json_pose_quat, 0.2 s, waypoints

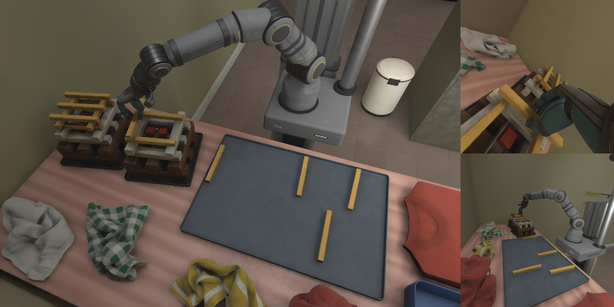R 445 -423 191, 0 0 -100, 21 -98 0, 11, tips 12 27 104, 19 50 105, 3 51 105. Base. Camera 904 56 790, -56 -23 -80, -34 94 -3
{"arm": {"position": [0.445, -0.423, 0.191], "rotation": [0.001, -0.994, -0.106, 0.002], "gripper": 0.011, "thumb": [0.012, 0.027, 0.104], "index": [0.019, 0.050, 0.105], "middle": [0.003, 0.051, 0.105]}, "base": [0.000, 0.000, 0.000]}

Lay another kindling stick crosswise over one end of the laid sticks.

{"arm": {"position": [0.446, -0.425, 0.187], "rotation": [-0.002, -0.994, -0.106, -0.001], "gripper": 0.000, "thumb": [0.015, 0.047, 0.096], "index": [0.017, 0.036, 0.099], "middle": [0.004, 0.046, 0.103]}}
